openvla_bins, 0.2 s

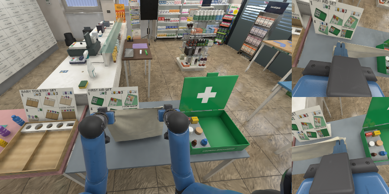R 97 75 630, -6 -6 100, 100 -5 6, 2. L -193 87 610, -6 -5 100, 100 -6 6, 2. Base. Camera 1649, 0 -73 -68

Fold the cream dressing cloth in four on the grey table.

130 165 135 112 129 126 0 130 165 135 110 130 127 5 128 128 128
